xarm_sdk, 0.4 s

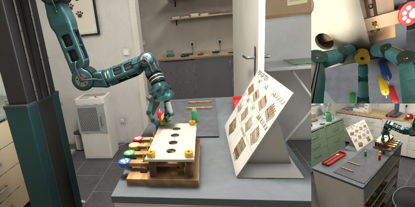R 443 -20 113, -1 0 -100, -71 71 1, 29, tips 0 -23 152, 20 11 152, -20 11 152. Base. Camera 612 -959 466, -19 94 -28, 98 17 -10
arm.set_servo_cartesian([442.9, -20.1, 113.0, 179.4, -0.6, -134.9])
arm.set_gripper_position(169)
arm.move_thumb(0.0, -23.3, 152.4)
arm.move_index(19.9, 11.5, 152.2)
arm.move_middle(-19.6, 11.3, 152.3)
base.move(0.0, 0.0, 0.0)

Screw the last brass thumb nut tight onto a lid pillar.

arm.set_servo_cartesian([444.0, -20.7, 113.7, 180.1, 0.0, -101.4])
arm.set_gripper_position(121)
arm.move_thumb(0.0, -18.6, 152.3)
arm.move_index(15.3, 8.8, 151.3)
arm.move_middle(-14.8, 8.5, 151.4)
